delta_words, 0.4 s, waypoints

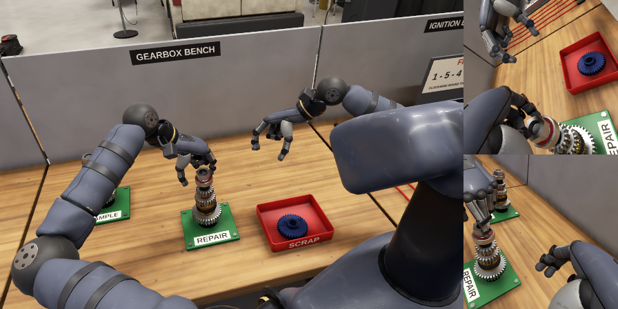R 88 514 688, -29 88 -37, -78 0 63, 63, tips 15 8 124, 24 86 125, 6 86 125, -10 40 66, -21 39 60. L -99 534 612, 0 100 0, -85 0 -53, 38, tips 15 -12 124, 14 -87 125, 7 -43 74, -10 -40 64, -22 -39 58. Camera 1572, -1 61 80, 100 2 0

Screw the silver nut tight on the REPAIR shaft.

R left 1 near 1 tipaway 0 open 1t500500500i500500500m500500500r500500500l501501500 L left 31 down 1 near 13 ccw 5 close 5t500500500i501510500m500500500r500500501l501500502
